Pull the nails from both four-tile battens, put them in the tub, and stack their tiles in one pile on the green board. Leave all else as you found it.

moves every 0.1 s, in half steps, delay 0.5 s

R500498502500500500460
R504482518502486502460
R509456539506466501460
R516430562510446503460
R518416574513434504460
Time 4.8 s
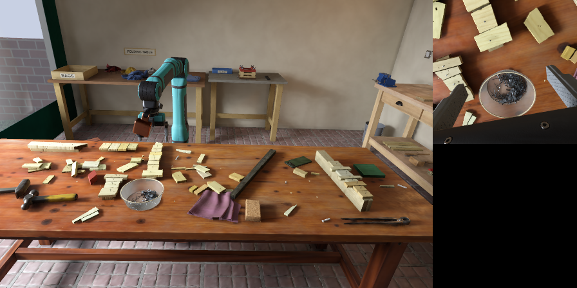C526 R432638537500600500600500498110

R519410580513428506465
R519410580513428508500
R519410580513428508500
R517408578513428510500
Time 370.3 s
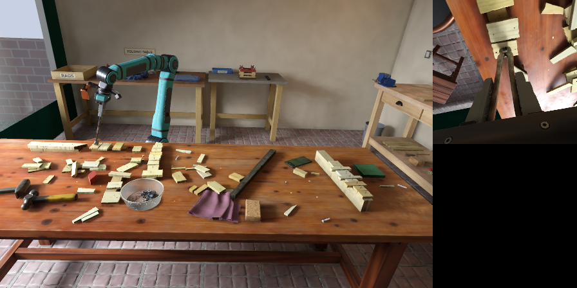C526 R339639622475597498502499400029

R500514502500500484500
hold
hold
R502512502
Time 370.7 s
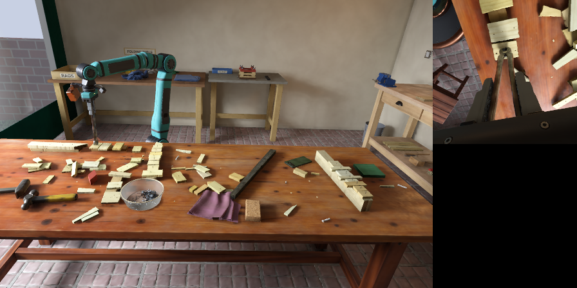C526 R328637621500600499502499400031

hold
hold
R502514502500500498465
R508516501500500500500
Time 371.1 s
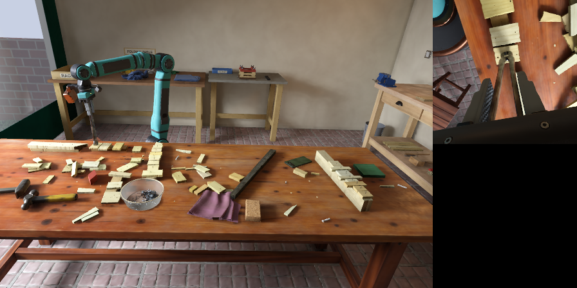C526 R326638621508600500502499400034

R527520502502500512500
R547524502501500526500
R567528503501500538500
R575532504500500542500
R559530504500500532500
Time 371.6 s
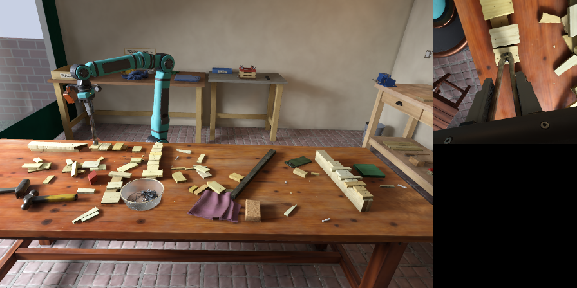C526 R327638621509600499502499400030

R529524502500500512500
R484514500502500484500
R447502499503500461500
R431498499503500451500
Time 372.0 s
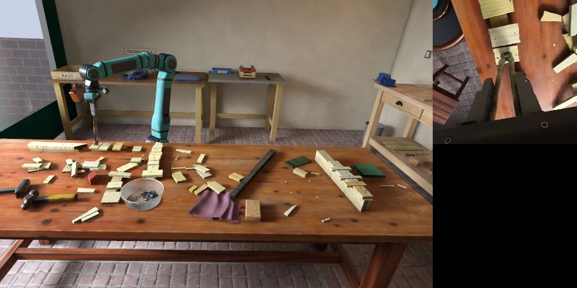C526 R334638621493600499502499400029

R429500499502500453510
R446502501502500467505
R468506502
hold
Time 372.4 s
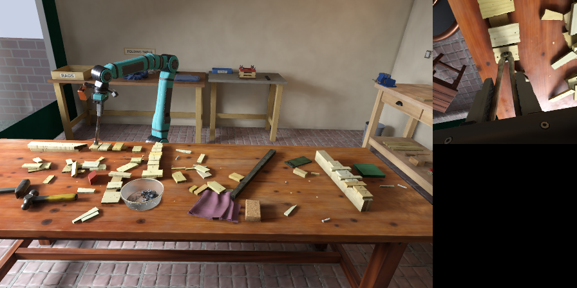C526 R338639622485599498502499400029

hold
hold
R500510500
hold
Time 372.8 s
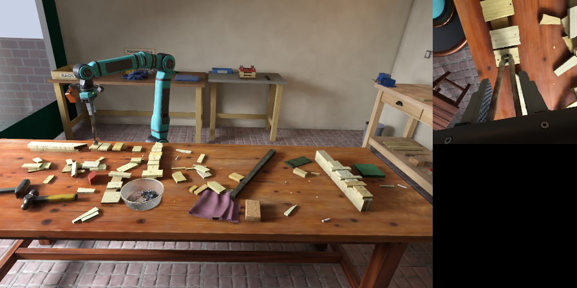C526 R328637621507600499502499400034

R500512502500500500465
R500512502
hold
hold
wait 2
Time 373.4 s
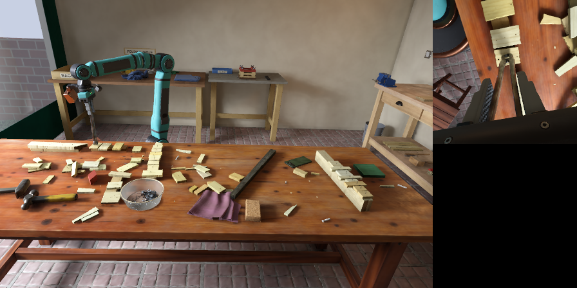C526 R327637621509600500502500400034

R503512504500502502500
R509514505501502504500
R527516504500500516500
R549520505502500528500
R573526504501500538500
R585536505500500544500
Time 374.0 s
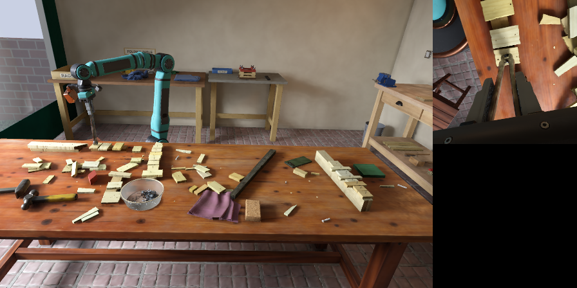C526 R327637621509600499502499400029

R587540502500500544500
R589540502499500540500
R581528503498500547500
R577526504498500547500
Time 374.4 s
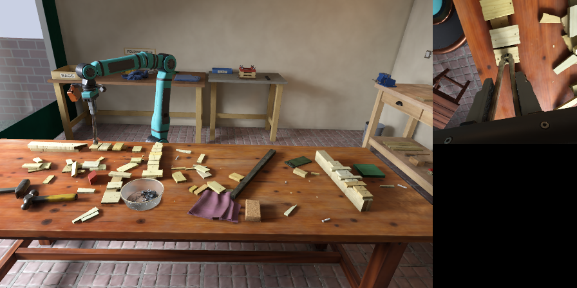C526 R332637622499600499502499400029

R569528503498500545500
R561530502497500541500
R551528501499498534500
R541524503498498529500
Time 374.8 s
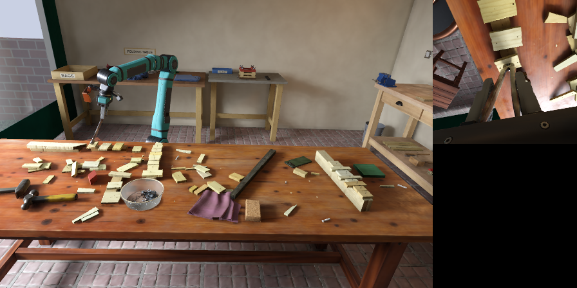C526 R345643622474597500501500400029

R527516502499500520500
R512506500499500510500
R498488500500500500500
R486470502501500490500
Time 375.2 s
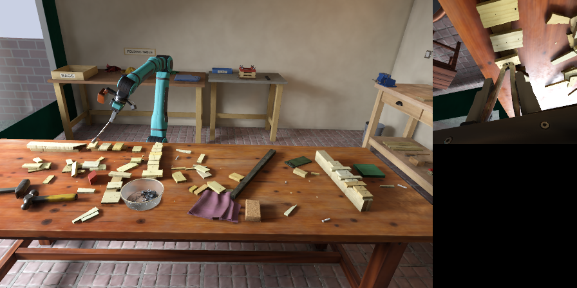C526 R355648622452588500501500400029

R468452502499500478500
R452440502499500466500
R436436501499500460500
R425436500500500458500
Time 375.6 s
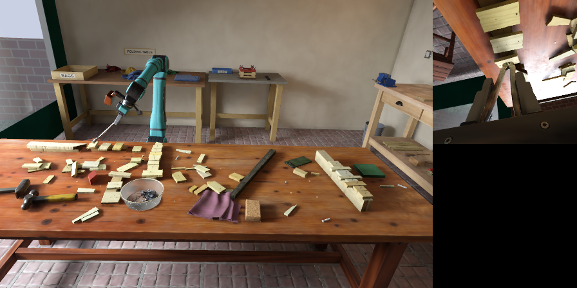C526 R359651622444583499502500400029

R421438501500500458500
R413442502500500458500
R407446500500500456500
R401450501500500456500
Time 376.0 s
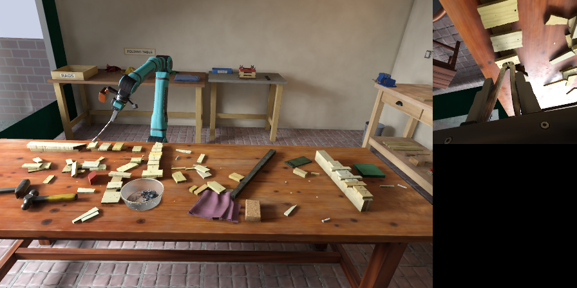C526 R355645622456590499501500400029

R397456500500500454500
R401464501500500458500
R413472502499498464500
R434482503500498474500
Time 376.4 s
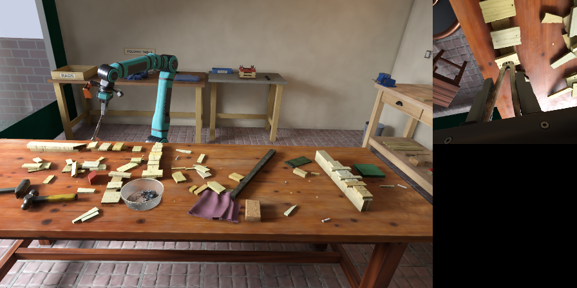C526 R343636622480598499501500400029

R462486503
hold
R496492503
hold
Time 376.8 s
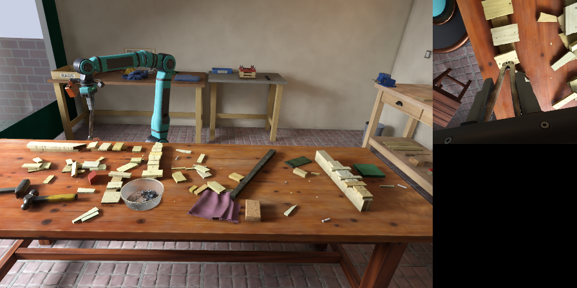C526 R326630622508600500501499400029

hold
hold
R539496505
R578496508500502498500
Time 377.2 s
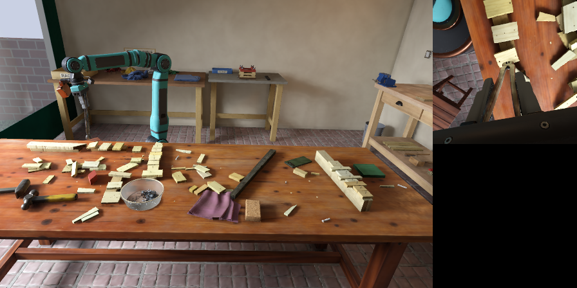C526 R321628622515599500502500400029

R612496511
R625496511
R627496511499500496500
R629496511
R629496511499500496500
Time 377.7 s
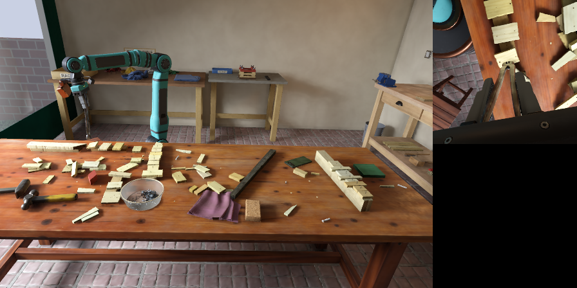C526 R323628622515599500502500400029

R629496511499500496500
R627496511
R627496511499500496500
R627496511499500496500
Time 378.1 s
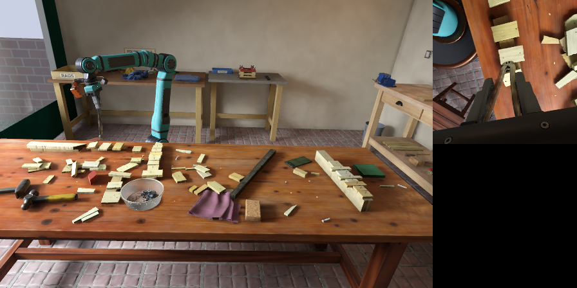C526 R344628623516599500501500400029

R629496511
R627496511499500496500
R627496511501500496500
R625502511
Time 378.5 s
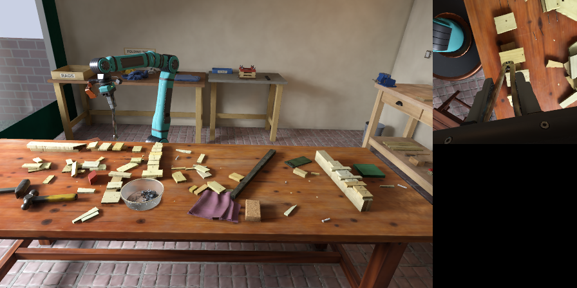C526 R361628625518598500501500400029

R620508510499500496500
R614522509499500496500
R604536508
R582544507
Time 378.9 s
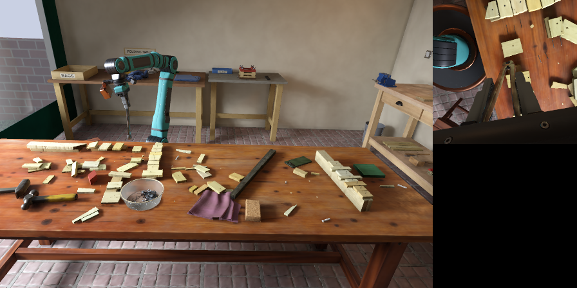C526 R381628626519598500501500400029

R559548506
R537546503
R520546501
R508536501
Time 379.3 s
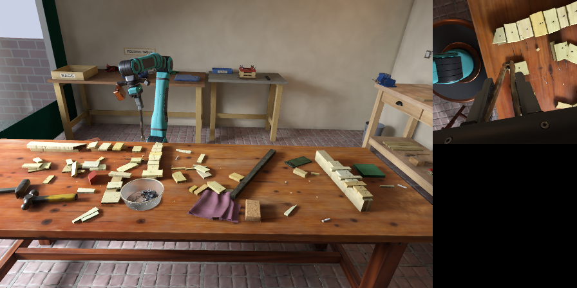C526 R399631627521598500501500400029

R500526502
R494514501
R490508501
R486506502
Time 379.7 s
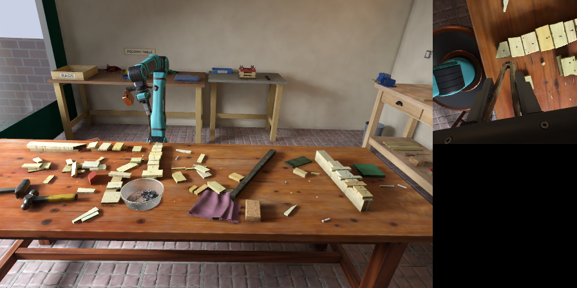C526 R409639628522598500501500400029

R484508502500502500510
R484508500500502502504
R488506500
R492502501
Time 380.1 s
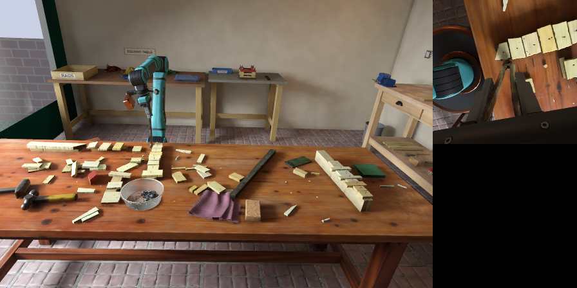C526 R409643628522597500501500400029

R496504501
R498510502500500498500
R498516500497500496537
R497516496485500496500
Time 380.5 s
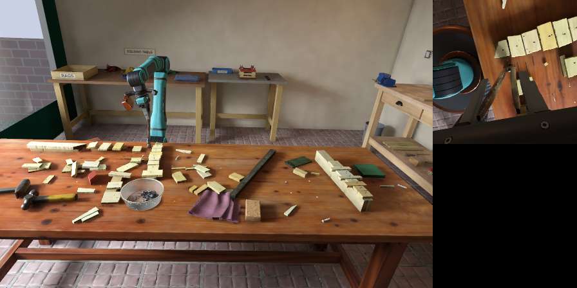C526 R407644628523597500501500400033

R499514492473500498540
R501514494460500499537
R502514500454498500500
R501518510449498499500
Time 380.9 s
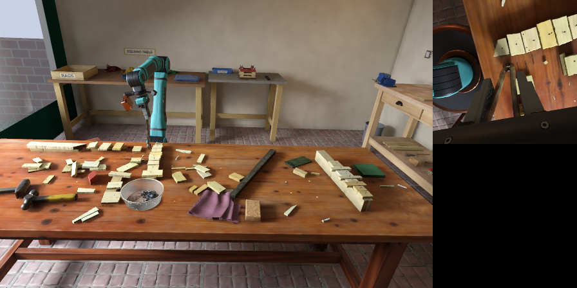C526 R406644628523597500501500400033

R502522516451498498500
R502530514462500499500
R503538508474500500500
R502542498
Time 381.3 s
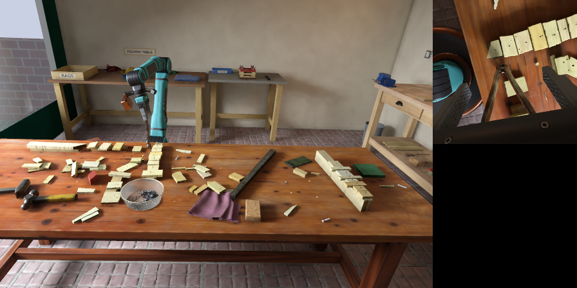C526 R406644627524596488500487401099

hold
hold
R504540485
R504530483500500498500
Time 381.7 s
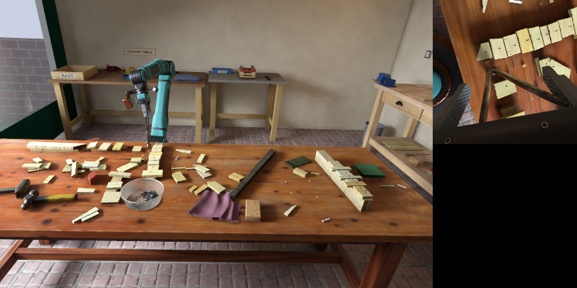C526 R405643631524591467501466406100

R505520479508500497500
R504518471514500498500
R504516469518500498500
R503516475
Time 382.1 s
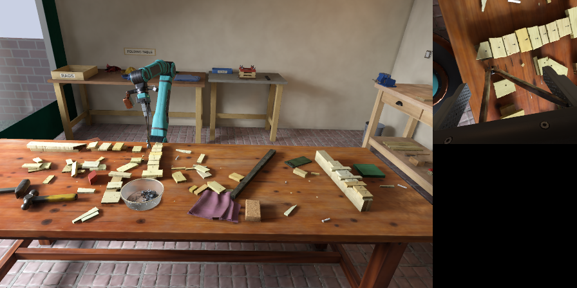C526 R405643632523591465501464407100

hold
hold
hold
hold
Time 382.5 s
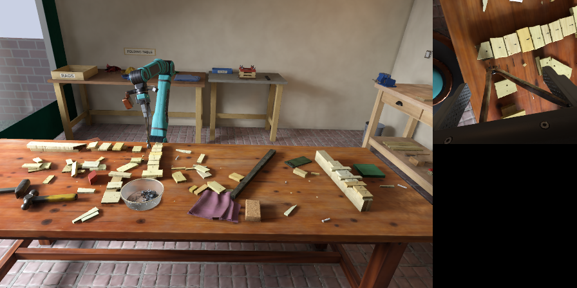C526 R405643629523593473501472404100

hold
R501510496
R501504496498500498510
hold
R502502498
hold
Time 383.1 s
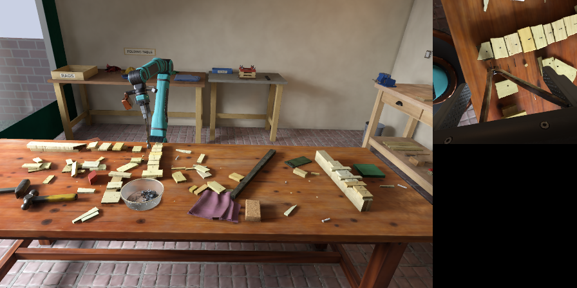C526 R405643628524594476501475403100

R502504500500494500500
R509504505502470500500
R514506512508440501500
R517508520514418502500
R515508524519406506500
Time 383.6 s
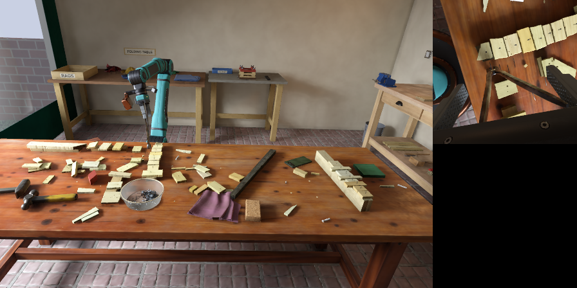C526 R405643627524594476501475403110

R510508529521406509500
R504506528522414511500
R501506522517438510500
R500504514511462507460
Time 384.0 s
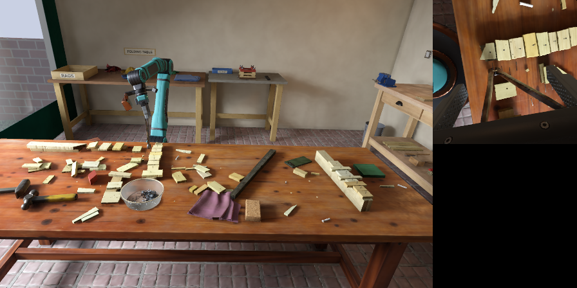C526 R407644629528595485523478405110

R499504508506482503460
R501504504504494499460
R500502502502498500462
hold
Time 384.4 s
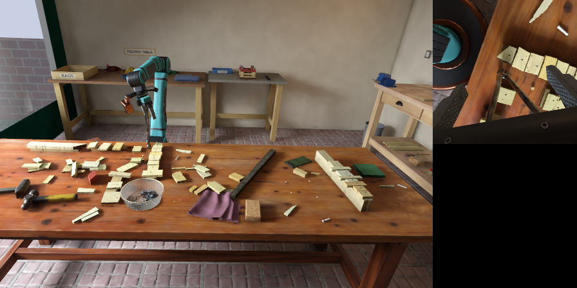C526 R408644632525597505561489422110

hold
R500500500500504500500
R497498496498526502500
R493496493497548504500
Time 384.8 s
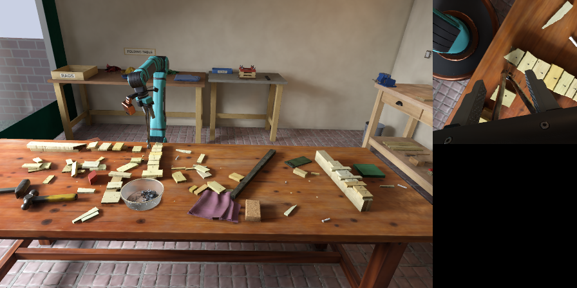C526 R408645634522597512570492429035

R491496493495560507500
R491496493495560507500
R492496497495556507500
R494496497495552505500
R494498501495552505500
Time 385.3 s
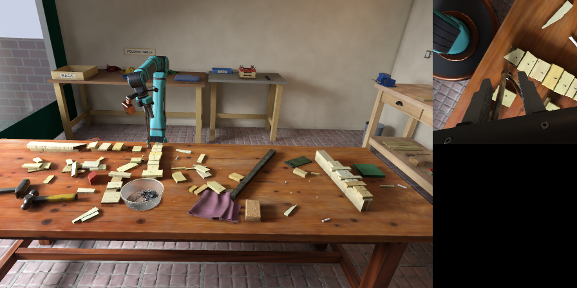C526 R408645633522597510566493425035

R496498501495552505500
R496498503495552507500
R497498504497548504500
R497498506499536504500
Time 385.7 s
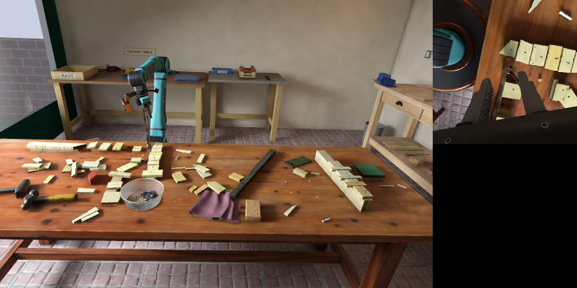C526 R407644632521598502543493410035

R499498508498520502488
R501498508
hold
hold
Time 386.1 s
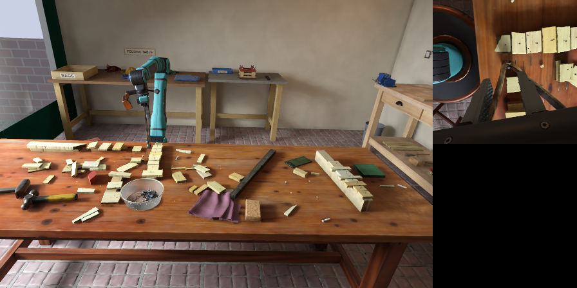C526 R406644632518598494516491402035

R500500500500500500476
hold
hold
hold
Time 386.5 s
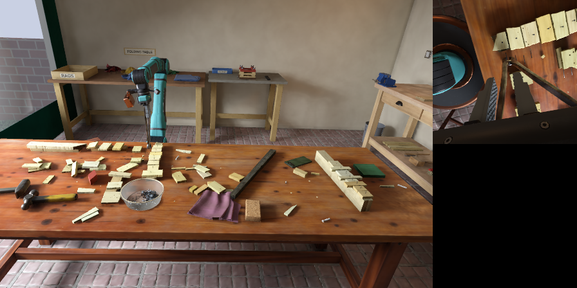C526 R406644633515598490501490401023

hold
hold
R499450496
R500402488498498500500
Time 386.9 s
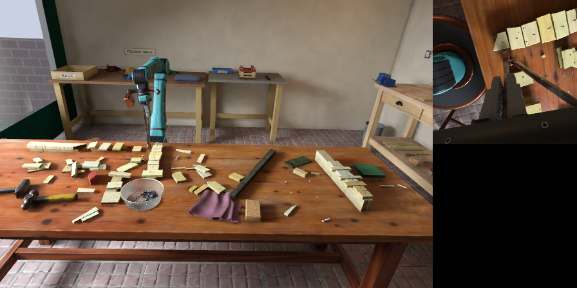C526 R406644633514598490501490401007

R500374470500490500500
R502382451500480500500
R501408429500466502500
R503432415500454502500
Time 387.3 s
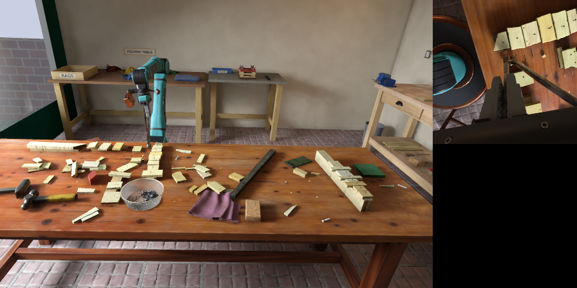C526 R406644633514599491501491400007

R503458403500442502500
R502478395503434504500
R501490391501428504500
R501494389501426504500
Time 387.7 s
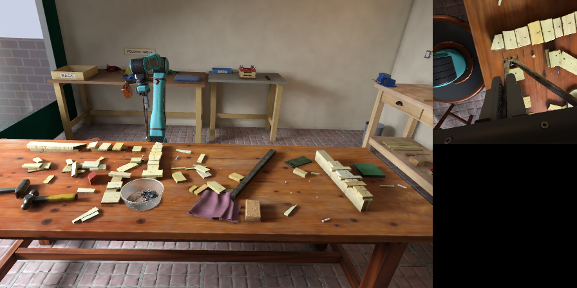C526 R406626627515599492509491401007

R501496389501426504500
R501496389501426504500
R501498389499424504500
R501498389499424504500
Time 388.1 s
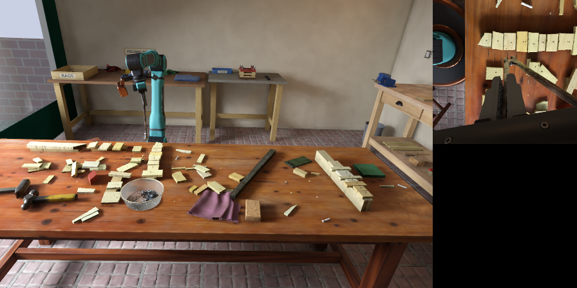C526 R406621611514599499541493409007

R501496389499424504500
R499496389499426504500
R501496387497426504500
R499496387497426504500
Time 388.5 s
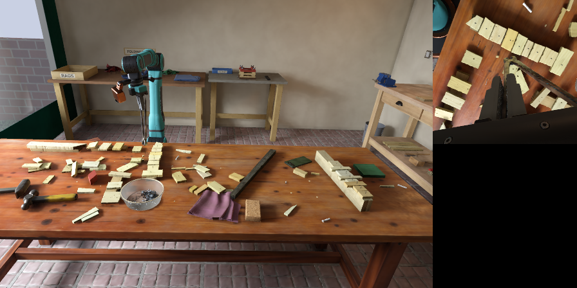C526 R406621596512599504570494429007

R501496387497424504500
R501496387497424504500
R501498387496424503500
R501496387494424503500
